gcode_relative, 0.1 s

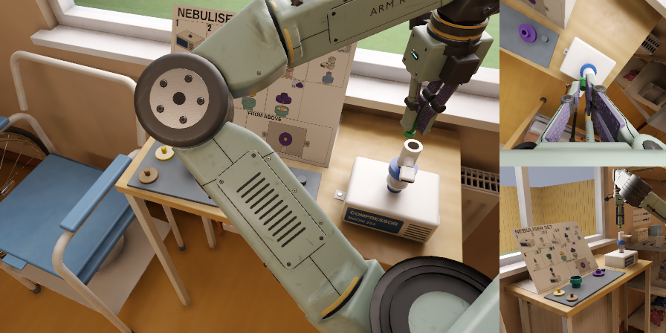R 434 -273 251, 1 1 -100, -47 -88 -1, 9. Camera 251 179 647, 53 -37 -77, -61 -79 -4

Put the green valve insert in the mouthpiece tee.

G91 G1 X-1.1 Y-1.5 Z-3.4 A0.0 B0.0 C0.0 S0.2
